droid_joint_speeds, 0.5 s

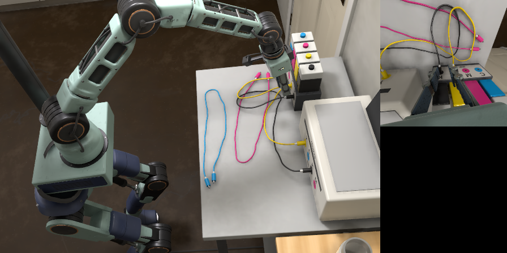R joints -22 44 -14 77 13 46 -4, 674 149 892, 24 5 -97, -16 99 1, 30. Torso joints 300. Camera 413 -670 1902, -5 58 -82, 99 -9 -12

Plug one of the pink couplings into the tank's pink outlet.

[0.17, 0.04, 0.39, -0.14, -0.10, 0.14, -0.92, 0.79, 0.000]
